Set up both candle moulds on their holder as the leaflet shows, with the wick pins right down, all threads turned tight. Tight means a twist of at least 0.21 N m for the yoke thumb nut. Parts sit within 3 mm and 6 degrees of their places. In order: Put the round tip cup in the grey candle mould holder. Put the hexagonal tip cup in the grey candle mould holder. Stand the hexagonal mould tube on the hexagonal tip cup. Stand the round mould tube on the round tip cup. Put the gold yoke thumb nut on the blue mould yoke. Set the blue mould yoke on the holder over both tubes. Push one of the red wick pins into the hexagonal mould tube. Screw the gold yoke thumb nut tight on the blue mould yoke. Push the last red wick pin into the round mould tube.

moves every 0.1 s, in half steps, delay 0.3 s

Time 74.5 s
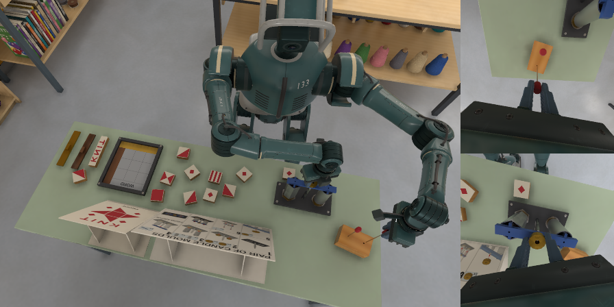C563 R569740341499600500599501510030e496682354 L616728296499600500539501592014e652692360

R500502500500610500500
R500502500500610500500
R502502501500610500500
R502502501500610500500
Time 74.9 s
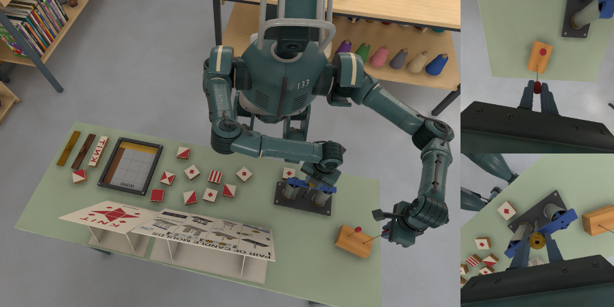C563 R569740341500600500576500435030e496679354 L617728296499600500539501592014e652692360

R502502501500610500500
R500502500500610500500e506478506
R500502500500610500500
R500502500500610500500
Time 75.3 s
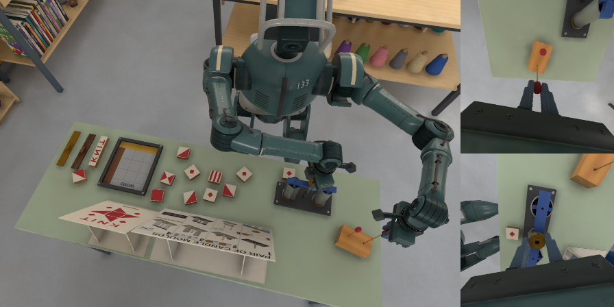C563 R569740341500600500505500400030e496677355 L616728296499600500539501592014e652692360

R500502500502610501500
R500502500502610501500
R500502500500610500500
R500502500500608500500
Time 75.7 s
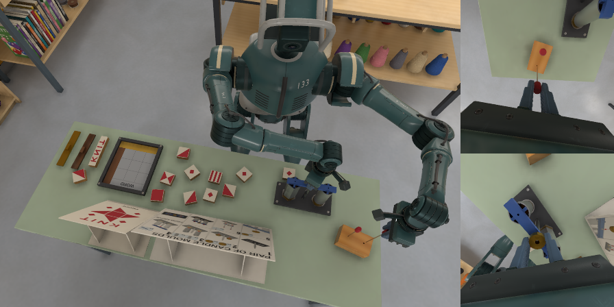C563 R569740341500600500432500427030e497672356 L617728296499600500539501592014e652691360

R500502500500610500500
R500502500500610500500e513472514
R500502500500610500500
R500502500500610500500
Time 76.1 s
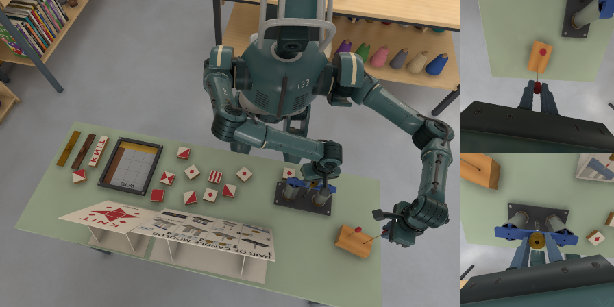C563 R569740341500600500400500498030e498668358 L617728296499600500539501592014e652691360

R500504500499610502500
R500504500499610502500
R500504500500608500500
R500504500500584500500
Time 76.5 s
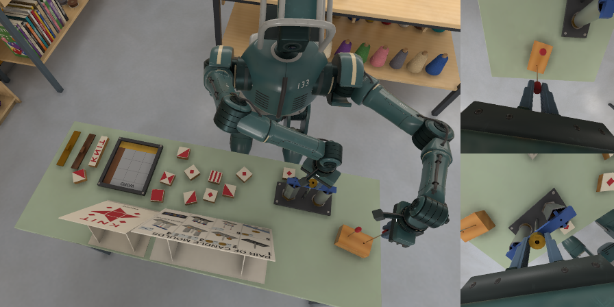C563 R569740341500600500430500571030e501662361 L617728296499600500539501592014e652692360

R500504500502544501500
hold
hold
R500502500500498500510
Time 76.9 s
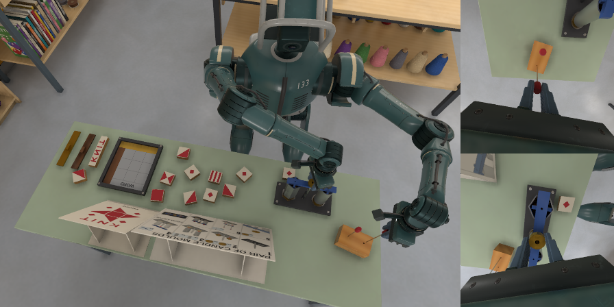C563 R570739341500600499489501599030e504657364 L617728296499600500539501592014e652692360

R500502500500498500508
R500502500
hold
R500500500500492500500
